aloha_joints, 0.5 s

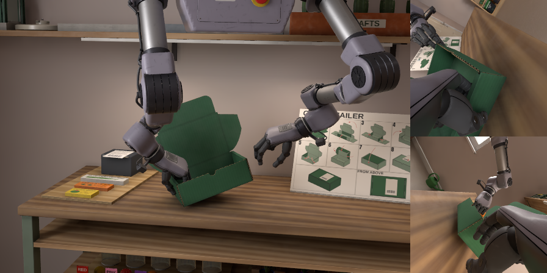R joints -50 15 129 66 -58 -110, 157 -155 133, 40 24 -89, -3 97 24, 34, tips 15 22 125, 23 71 125, 5 72 125, -11 40 66, -27 38 60. L joints -36 -5 111 44 -64 -125, 193 124 35, 43 -8 -90, 11 99 -3, 7, tips 18 -40 122, 22 -63 126, 5 -60 125, -11 -41 67, -27 -38 60. Torso joints 623. Base. Camera -1402 272 495, 97 -14 -18, -14 -99 2
[-0.636, -0.083, 1.932, 0.768, -1.123, -2.175, 0.07, 0.018, -0.040, 0.122, 0.022, -0.063, 0.126, 0.005, -0.060, 0.125, -0.011, -0.041, 0.067, -0.027, -0.038, 0.060, -0.865, 0.257, 2.255, 1.158, -1.020, -1.920, 0.36, 0.015, 0.022, 0.125, 0.023, 0.071, 0.125, 0.005, 0.072, 0.125, -0.011, 0.040, 0.066, -0.027, 0.038, 0.060, 0.623, 0.000, 0.000, 0.000]

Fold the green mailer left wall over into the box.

[-0.496, 0.149, 1.865, 0.922, -1.240, -2.199, 0.00, 0.015, -0.044, 0.122, 0.022, -0.057, 0.125, 0.005, -0.059, 0.125, -0.011, -0.040, 0.063, -0.027, -0.038, 0.060, -0.869, 0.265, 2.259, 1.163, -1.014, -1.919, 0.22, 0.016, 0.034, 0.122, 0.023, 0.064, 0.124, 0.005, 0.065, 0.124, -0.011, 0.040, 0.064, -0.027, 0.038, 0.057, 0.623, 0.000, 0.000, 0.000]
